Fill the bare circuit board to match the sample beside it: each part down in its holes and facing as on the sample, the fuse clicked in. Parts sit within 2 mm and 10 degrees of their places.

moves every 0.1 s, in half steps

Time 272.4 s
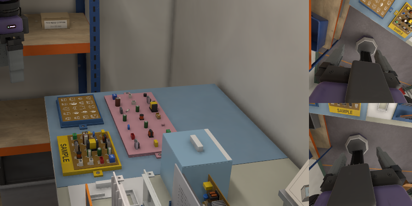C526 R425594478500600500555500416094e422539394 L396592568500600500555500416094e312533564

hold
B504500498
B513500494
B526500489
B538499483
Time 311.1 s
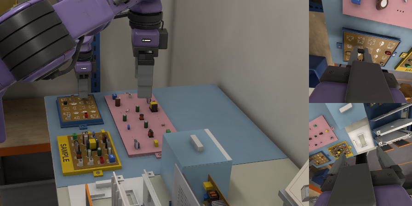C526 R499594466500600500509500400094e462546391 L447660589500600500526500404019e411529577

L491524503
hold
hold
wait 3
L501502501500498500500
L501506501
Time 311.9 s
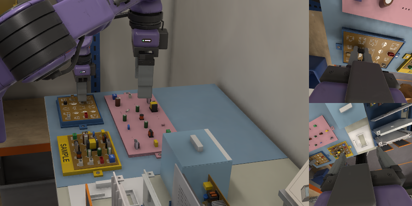C526 R499594466500600500509500400094e462546391 L446662589500600500527500404019e412531578

L500508500
L500510500
L500510500
hold
hold
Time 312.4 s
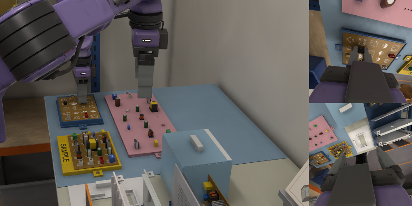C526 R499594466500600500509500400094e462546391 L446664590500600500527500404019e414532579

hold
L500502500500500500510
L500502500500500500504
hold
hold
L499498499
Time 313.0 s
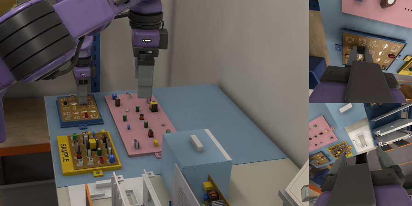C526 R499594466500600500509500400094e462546391 L447664590500600500527500404023e414532579

L499492499
L500484500
L508472503
L520464509
L544462519e484494507
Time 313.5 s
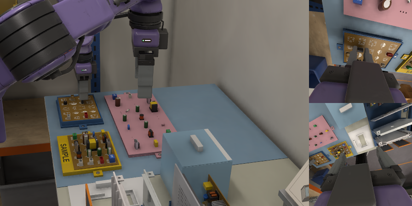C526 R499594466500600500509500400094e462546391 L448660590500600500527500404023e412530578

L565468529e498508516
L596478544
L618490555500500500509
L633496563
L639500563
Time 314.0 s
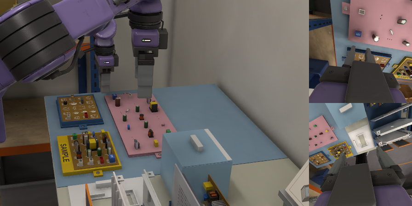C526 R499594466500600500509500400094e462546391 L467657599500600500527500404032e415535582

L628506557
L610514550
L580524537
L556532526
L532534513
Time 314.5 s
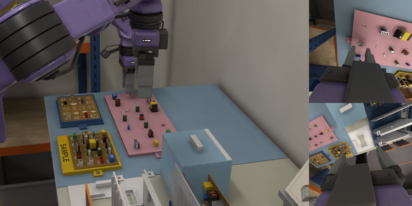C526 R499594466500600500509500400094e462546391 L485660607499600500527500404032e425549585

L515530507
hold
hold
hold
hold
L500510500
